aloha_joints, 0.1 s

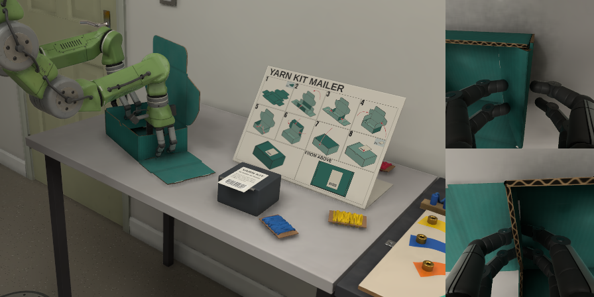R joints -14 10 17 72 141 114 68, 532 -91 19, 10 0 -100, 3 100 1, 0, tips 18 -6 145, 18 8 146, -18 7 143, -18 -6 143. L joints -3 -8 42 66 153 108 59, 534 137 51, 19 -15 -97, 2 99 -15, 28, tips 18 20 131, 18 -23 131, -18 -21 130, -18 33 146. Torso joints 772. Base. Camera -149 -1330 642, 54 74 -40, 82 -57 5
[-0.055, -0.131, 0.728, 1.160, 2.679, 1.890, 1.026, 0.22, 0.018, 0.020, 0.131, 0.018, -0.023, 0.131, -0.018, -0.021, 0.130, -0.018, 0.033, 0.146, -0.239, 0.170, 0.291, 1.261, 2.466, 1.993, 1.180, 0.00, 0.018, -0.006, 0.145, 0.018, 0.008, 0.146, -0.018, 0.007, 0.143, -0.018, -0.006, 0.143, 0.772, 0.000, 0.000, 0.000]

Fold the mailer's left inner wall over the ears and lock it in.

[-0.091, -0.220, 0.678, 1.278, 2.711, 1.661, 1.155, 0.21, 0.018, 0.020, 0.131, 0.018, -0.022, 0.131, -0.018, -0.021, 0.130, -0.018, 0.032, 0.146, -0.239, 0.184, 0.262, 1.231, 2.485, 1.946, 1.204, 0.00, 0.018, 0.006, 0.139, 0.018, -0.001, 0.144, -0.018, -0.005, 0.139, -0.018, 0.005, 0.139, 0.771, 0.000, 0.000, 0.000]
